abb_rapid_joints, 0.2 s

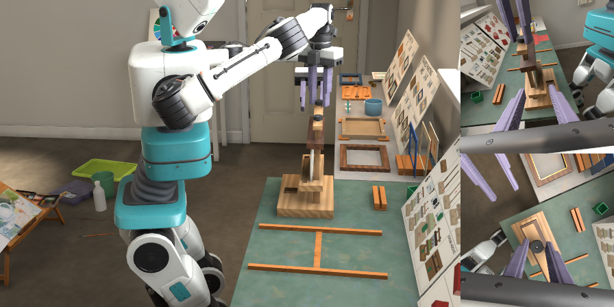R joints 117 -3 -103 63 -60 91 21, 481 51 301, 0 0 -100, 66 -75 0, 35. L joints 77 50 -75 65 140 -92 90, 496 196 237, -24 -83 -50, -96 27 0, 50. Torso joints 345. Base. Camera 62 -1485 796, 8 92 -38, 99 -11 -4
T_ROB_R: MoveAbsJ [117.2,-2.8,-103.2,62.8,-59.5,90.6,21.3], vmax, fine, tool0;
T_ROB_R: g_MoveTo 35.4;
T_ROB_L: MoveAbsJ [76.7,49.6,-74.7,64.9,140.2,-92.0,89.9], vmax, fine, tool0;
T_ROB_L: g_MoveTo 50.1;
Set_torso [344.8];
Set_base [0.0,0.0,0.0];

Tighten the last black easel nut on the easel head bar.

T_ROB_R: MoveAbsJ [115.8,-2.4,-100.8,62.8,-61.9,91.9,-5.1], vmax, fine, tool0;
